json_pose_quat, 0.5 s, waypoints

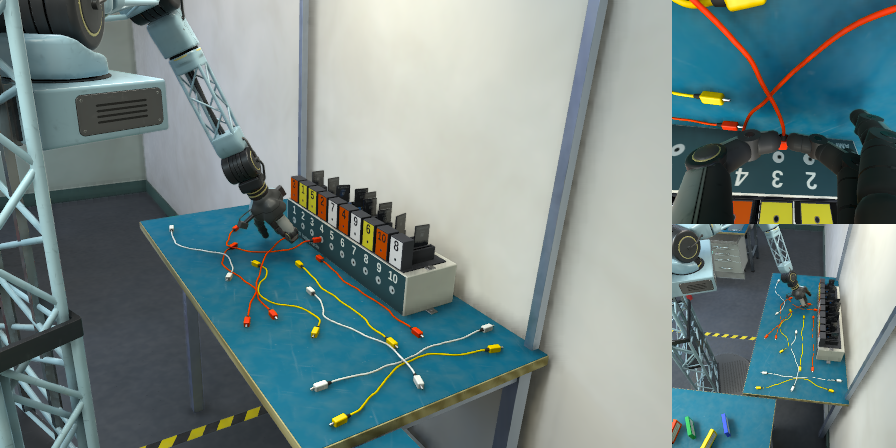R 754 151 851, 50 -14 -85, 28 96 0, 6, tips 0 -16 158, 30 95 176, 0 13 160, -30 95 176. Camera -370 -868 1493, 74 56 -37, 61 -79 4
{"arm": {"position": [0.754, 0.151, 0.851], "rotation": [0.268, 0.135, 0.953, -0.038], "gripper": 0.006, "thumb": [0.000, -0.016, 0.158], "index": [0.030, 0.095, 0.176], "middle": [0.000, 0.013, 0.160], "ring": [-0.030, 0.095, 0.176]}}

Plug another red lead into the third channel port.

{"arm": {"position": [0.784, 0.141, 0.852], "rotation": [0.261, 0.141, 0.954, -0.040], "gripper": 0.000, "thumb": [0.000, -0.008, 0.153], "middle": [0.000, 0.001, 0.154]}}
